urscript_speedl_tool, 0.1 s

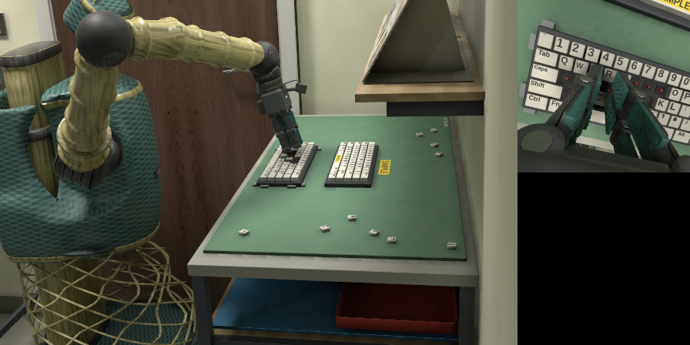R 47 540 1787, 27 96 -6, -21 0 -98, 15. Base. Camera 600, -2 33 94, 100 7 0

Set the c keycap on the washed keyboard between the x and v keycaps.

speedl(in_tool([-0.020, 0.006, -0.003, 0.00, 0.00, 0.00]), a=5)
rq_move(233)
set_base([0.000, 0.000, 0.00])
